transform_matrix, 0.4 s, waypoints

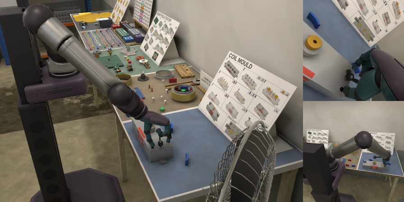R 337 -488 75, 5 -21 -98, 100 0 5, 27, tips 15 18 124, 15 77 125, 6 43 73, -10 41 64, -22 39 58. Base. Camera 46 -1335 706, 26 85 -46, 95 -32 -4
matrix: 0.008 0.999 0.051 0.337 0.978 0.003 -0.208 -0.488 -0.208 0.051 -0.977 0.075; gripper: 0.027; thumb: 0.015 0.018 0.124; index: 0.015 0.077 0.125; middle: 0.006 0.043 0.073; ring: -0.010 0.041 0.064; little: -0.022 0.039 0.058
base: 0.000 0.000 0.000

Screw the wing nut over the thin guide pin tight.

matrix: 0.003 1.000 0.003 0.328 1.000 -0.003 -0.006 -0.490 -0.006 0.003 -1.000 0.081; middle: 0.006 0.043 0.074; ring: -0.010 0.040 0.066; little: -0.021 0.039 0.059
